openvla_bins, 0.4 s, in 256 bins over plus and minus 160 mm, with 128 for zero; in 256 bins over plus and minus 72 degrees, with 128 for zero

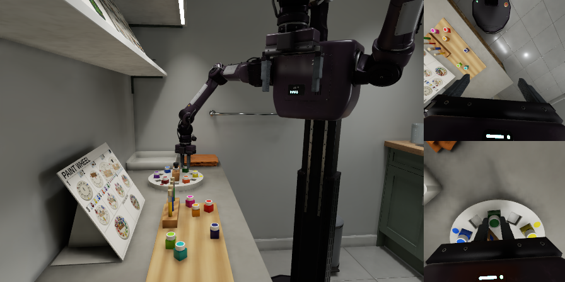R -149 140 1474, -1 98 17, 91 8 -40, 25. L 182 -128 612, -1 98 18, 78 12 -62, 110. Base. Camera 470, 1 -98 -18

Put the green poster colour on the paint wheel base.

128 132 128 128 128 128 0 128 128 128 128 128 128 255 128 128 128
